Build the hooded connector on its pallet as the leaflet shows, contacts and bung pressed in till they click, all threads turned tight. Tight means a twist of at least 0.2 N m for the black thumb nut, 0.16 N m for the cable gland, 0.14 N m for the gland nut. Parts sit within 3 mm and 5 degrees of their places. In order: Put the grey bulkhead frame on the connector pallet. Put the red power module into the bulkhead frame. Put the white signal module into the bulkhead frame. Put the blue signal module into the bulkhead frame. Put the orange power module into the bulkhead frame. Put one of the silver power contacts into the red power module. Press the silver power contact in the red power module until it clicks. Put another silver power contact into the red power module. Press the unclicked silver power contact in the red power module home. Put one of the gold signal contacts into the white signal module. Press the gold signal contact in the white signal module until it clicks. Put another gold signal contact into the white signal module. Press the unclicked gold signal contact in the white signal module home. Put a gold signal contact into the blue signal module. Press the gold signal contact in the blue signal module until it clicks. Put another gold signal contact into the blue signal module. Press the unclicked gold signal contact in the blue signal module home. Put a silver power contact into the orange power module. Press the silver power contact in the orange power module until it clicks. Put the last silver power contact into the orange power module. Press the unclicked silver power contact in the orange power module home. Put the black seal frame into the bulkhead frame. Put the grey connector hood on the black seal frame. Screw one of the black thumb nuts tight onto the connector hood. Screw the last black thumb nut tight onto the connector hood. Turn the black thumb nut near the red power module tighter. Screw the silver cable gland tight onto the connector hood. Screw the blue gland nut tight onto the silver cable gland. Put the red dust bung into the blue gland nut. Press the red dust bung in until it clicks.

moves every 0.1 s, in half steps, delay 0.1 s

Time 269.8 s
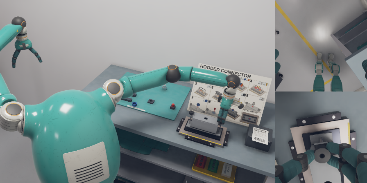C533 R625729535500600500442500418016t500483645i512516646m488516646e556678561 L352691607500600500590500544126t500575645i512426647m488426647e329658540

R503504499498610499500
R501502498498610499500
R501502498498608499500
R501504498498610499500
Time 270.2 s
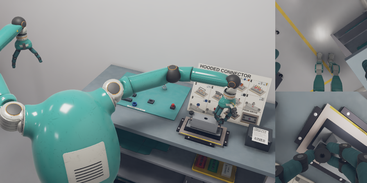C533 R625729535500600500401500486016t500483645i512516646m488516646e556678560 L352691607500600500590500544126t500575645i512426647m488426647e329658540

R501502498498610499500
R499502497500610500500
R499504497500610500500
R499502497498610499500
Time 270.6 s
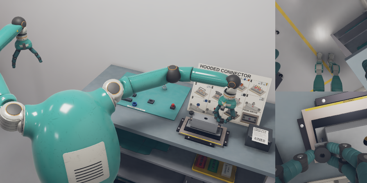C533 R625729534500600500428500569016t500483645i512516646m488516646e556678560 L352691607500600500590500544126t500575645i512426647m488426647e329658540

R498502499498610499500
R500504500498610499500
R500502500498612499500
R500502500498610499500
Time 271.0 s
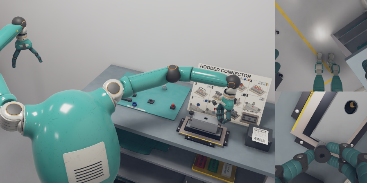C533 R625729534500600500501500600016t500483645i512516646m488516646e556677561 L352691607500600500590500544126t500575645i512426647m488426647e329658540

R499504502500610500500
R499504502500610500500
R499502502498608499500
R499502502498608499500
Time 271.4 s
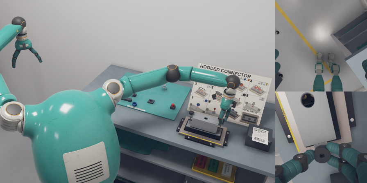C533 R625729534500600500566500575016t500483645i512516646m488516646e556677561 L352691607500600500590500544126t500575645i512426647m488426647e329658540

R501502503500610500500
R501502503500610500500
R501504503499602502500t500519492i500484494m500485494
R501504503499566502500t500507498i500494499m500495499
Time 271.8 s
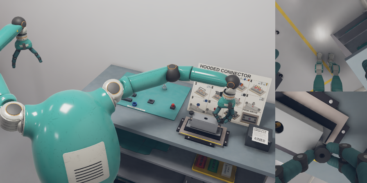C533 R624729535500600500600500504016t500483645i512516646m488515646e555677561 L352691607500600500590500544126t500575645i512426647m488426647e329658540

R502502501500528500500t500499500i500501500m500501500
Rt500498500i500502500m500502500
Rt500498500i500503500m500503500
Rt500497500i500504500m500504500
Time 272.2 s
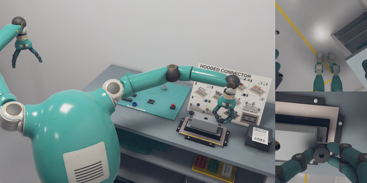C533 R625729535500600500596500474020t500480645i512518647m488517646e555677561 L352691607500600500590500544126t500575645i512426647m488426647e329658540

Rt500494500i500507500m500507500
Rt500494500
Rt500497500
R500500500500492500500
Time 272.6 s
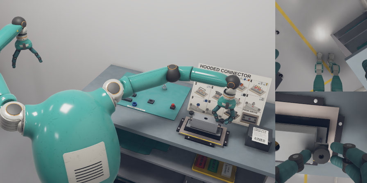C533 R625729535500600500597500474033t500474645i512524647m488524646e555677561 L352691607500600500590500544126t500575645i512426647m488426647e329658540

R500500500500454500500
R501500498500414500500
R499498497500392500500
R499498497502388501500
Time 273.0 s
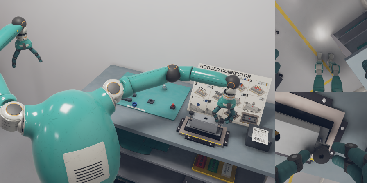C533 R625729534500600500599500516034t500474645i512525647m488525646e555677561 L352691607500600500590500544126t500575645i512426647m488426647e329658540

R501498498502386501500
R503500499502386501500
R503500499500388500500
R503500499500390500500
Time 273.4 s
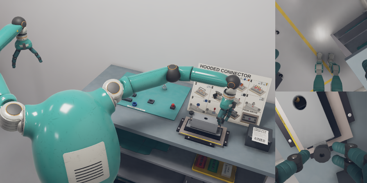C533 R625729534500600500554500584034t500474645i512525647m488525646e556677560 L352691607500600500590500544126t500575645i512426647m488426647e329658540

R502500501502388501500
R500500500502388501500
R502500501500388500500
R502500501500388500500
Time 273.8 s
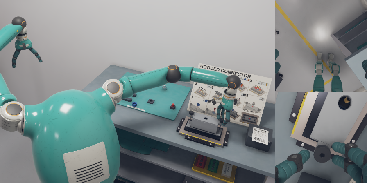C533 R625729534500600500484500599034t500474645i512525647m488525646e556677560 L352691607500600500590500544126t500575645i512426647m488426647e329658540

R502500501502388501500
R502500501502388501500
R501500503500388500500
R501498503500388500500
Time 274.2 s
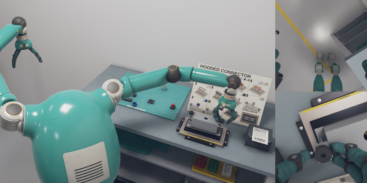C533 R626729534500600500416500555034t500474645i512525647m488525646e556677559 L352691607500600500590500544126t500575645i512426647m488426647e329658540

R499498502502388501500
R499500502502386501500
R499500502502386501500
R499500502502388501500
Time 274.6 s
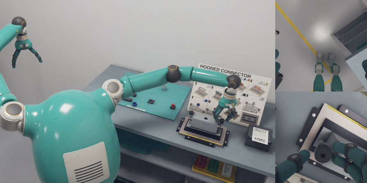C533 R626729535500600500403500475034t500474645i512525647m488525646e556677560 L352691607500600500590500544126t500575645i512426647m488426647e329658540

R497500501502388501500
R497498501500388500500
R497498501500388500500
R497500501502388501500t500504500i500496500m500497500
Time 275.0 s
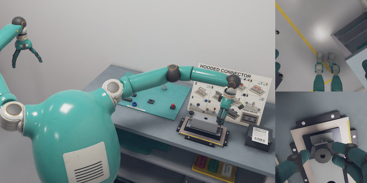C533 R625729535500600500453500412034t500474645i512525647m488525646e556676560 L352691607500600500590500544126t500575645i512426647m488426647e329658540

R498500499502388501500t500505500i500495500m500496500
R498498499502386501500t500505500i500495500
R498498499502388501500t500505500i500495500m500496500
R498500499502394501500t500505500i500495500m500496500
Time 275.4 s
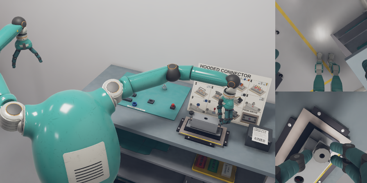C533 R625729535500600500534500406026t500478645i512521647m488522646e555676561 L352691607500600500590500544126t500575645i512426647m488426647e329658540

R498500499500434500500t500505500i500495500
R500500500500476500500t500499500i500498500m500496501
Rt500505498i500496498m500498499
Rt500515494i500488496m500490497
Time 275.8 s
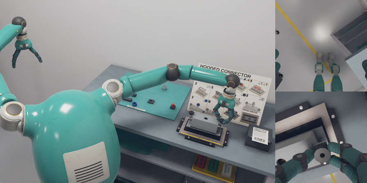C533 R624729535500600500575500434021t500481646i512518647m488519647e555676561 L352691607500600500590500544126t500575645i512426647m488426647e329658540

R500500500500508500500t500520491i500485494m500487494
R500500500500546500500t500519492m500488495
R500500500498588499500t500519492i500485495m500487495
R503500499498608499500
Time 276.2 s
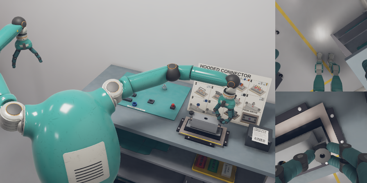C533 R624729535500600500566500424017t500483645i512517646m488517646e555676561 L352691607500600500590500544126t500575645i512426647m488426647e329658540

R503500499498612499500
R503500499498614499500t500519491i500484494m500486495
R503500499498614499500t500522490i500483493m500484494
R501500498500612500500t500524488i500481492m500482493
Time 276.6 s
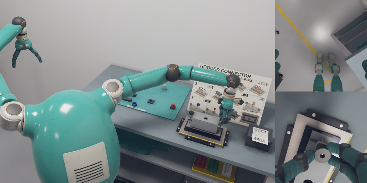C533 R625729535500600500490499401017t500483645i512516647m488517646e555676561 L352691607500600500590500544126t500575645i512426647m488426647e329658540

R501500498500612500500t500525487i500480491m500481492
R501500498498612499500
R501500498498612499500t500525488
R501498498498614499500
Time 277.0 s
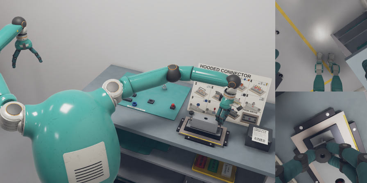C533 R625729535500600500414500448016t500484645i512516646m488517646e556676560 L352691607500600500590500544126t500575645i512426647m488426647e329658540

R499500497498614499500
R499500497498612499500
R498500499500610500500
R498500499500612500500
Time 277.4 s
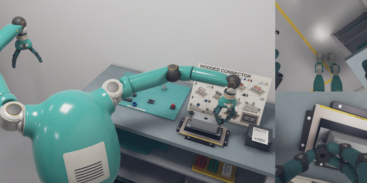C533 R625729534500600500404500529016t500484645i512516646m488517646e556676560 L352691607500600500590500544126t500575645i512426647m488426647e329658540

R498500499498614499500
R498500499498612499500
R500500500498612499500
R499500502500612500500
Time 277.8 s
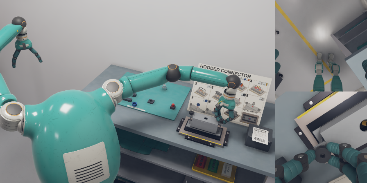C533 R625729534500600500448500585016t500484645i512516646m488517646e555676560 L352691607500600500590500544126t500575645i512426647m488426647e329658540

R499500502500612500500
R499500502498612499500
R499500502498612499500
R499500502498612499500
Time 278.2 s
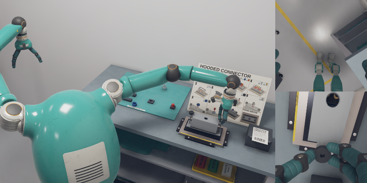C533 R624729534500600500527500596016t500483645i512516646m488517646e555676561 L352691607500600500590500544126t500575645i512426647m488426647e329658540

R499500502498612499500
R501500503498612499500
R501500503500612500500
R502500501500612500500
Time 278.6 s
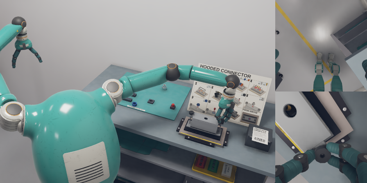C533 R624729535500600500594500535016t500483645i512516646m488517646e555676561 L352691607500600500590500544126t500575645i512426647m488426647e329658540

R502500501498606499500t500519491i500485494m500486494
R502500501498570499500t500507498i500495499m500495499
R500500500500528500500t500499500i500501500m500501500
Rt500498500i500502500m500502500
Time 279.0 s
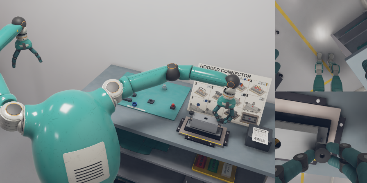C533 R624729535500600500597500476017t500483645i512516646m488517646e555676561 L352691607500600500590500544126t500575645i512426647m488426647e329658540

Rt500497500i500503500m500503500
Rt500497500i500504500m500504500
R500500500t500494500i500507500m500506500
hold
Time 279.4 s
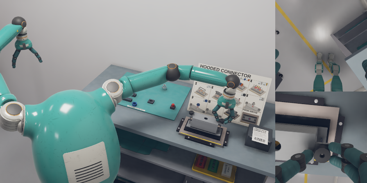C533 R624729535500600500597500474025t500478645i512520647m488521646e555676561 L352691607500600500590500544126t500575645i512426647m488426647e329658540

hold
R501500498500454500500m500501501
R501500498500408500500
R501500498502390501500
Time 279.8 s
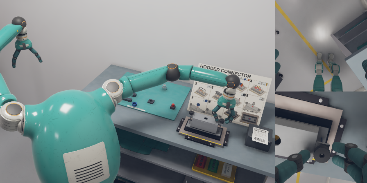C533 R624729535500600500600500496034t500474645i512525647m488525646e555676561 L352691607500600500590500544126t500575645i512426647m488426647e329658540

R501498498502388501500
R502500496502388501500
R501500498502388501500
R501500498500386500500
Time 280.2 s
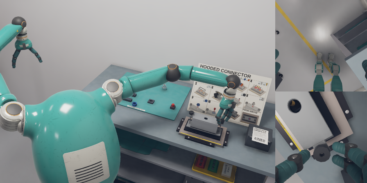C533 R625729534500600500571500571034t500474645i512525647m488525647e555676560 L352691607500600500590500544126t500575645i512426647m488426647e329658540

R501500498500386500500
R502500501502388501500
R502500501502388501500
R502500501502388501500
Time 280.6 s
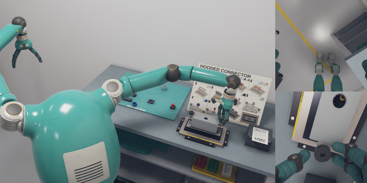C533 R625729534500600500495500600034t500474645i512525647m488525647e556676560 L352691607500600500590500544126t500575645i512426647m488426647e329658540

R502500501500386500500
R502500501500388500500
R501500503502388501500
R501500503502388501500
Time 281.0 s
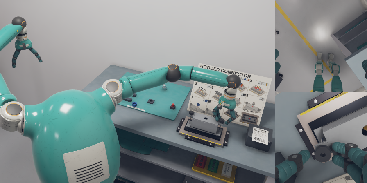C533 R625729534500600500423500564034t500474645i512525647m488525647e556676560 L352691607500600500590500544126t500575645i512426647m488426647e329658540

R502500501502388501500
R499500502502386501500
R499500502502386501500
R498500504501386498500
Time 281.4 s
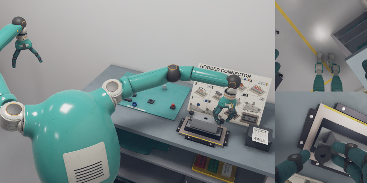C533 R625729535499600500403499475034t500474645i512525647m488525647e556676559 L352691607500600500590500544126t500575645i512426647m488426647e329658540

R499500502501388498500
R499500502502388501500
R497498501502388501500
R498500499500388500500
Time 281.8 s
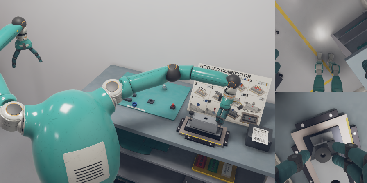C533 R625729535500600500453500411034t500474645i512525647m488525647e555676560 L352691607500600500590500544126t500575645i512426647m488426647e329658540

R498500499500388500500t500504500i500496500m500495500
R497500501500388500500t500505500i500495500m500494500
R497498501502388501500t500505500i500495500m500494500
R498500499502388501500t500505500i500495500m500494500
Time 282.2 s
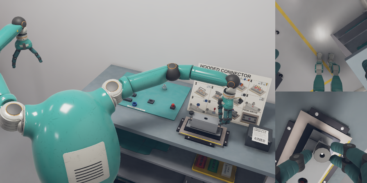C533 R625729535500600500534500406025t500478645i512521647m488520647e555675561 L352691607500600500590500544126t500575645i512426647m488426647e329658540

R499500497502396501500t500505500i500495500m500494500
R500500500500434500500t500505500i500495500m500500499
R500500500500474500500t500499500i500495500m500501499
Rt500510496i500493497m500491497
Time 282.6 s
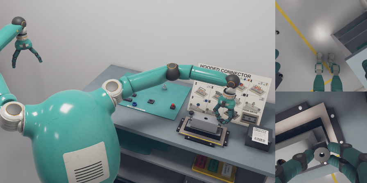C533 R624729535500600500575500434020t500481646i512518647m488518647e555675561 L352691607500600500590500544126t500575645i512426647m488426647e329658540

Rt500519491i500486494m500483494
R500500500500508500500t500520491m500483494
R499500502500548500500m500485495
R499500502500590500500t500518492
